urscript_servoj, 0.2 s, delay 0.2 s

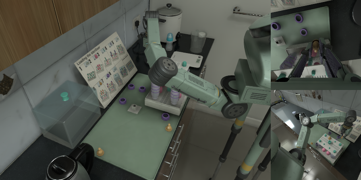R joints -19 118 77 90 62 101 -55, 645 -264 1053, 1 0 -100, -38 -93 0, 18. Torso joints 615. Base. Camera 461 786 1701, 20 -75 -64, -97 -24 -2
servoj([-0.3345, 2.0543, 1.3369, 1.5709, 1.0869, 1.7701, -0.9564])
rq_move(217)
set_torso([0.615])
set_base([0.000, 0.000, 0.0000])

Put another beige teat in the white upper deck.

servoj([-0.4395, 2.0909, 1.1089, 1.7315, 0.9559, 1.8762, -1.1264])
rq_move(224)
set_torso([0.616])
set_base([0.000, 0.000, 0.0001])
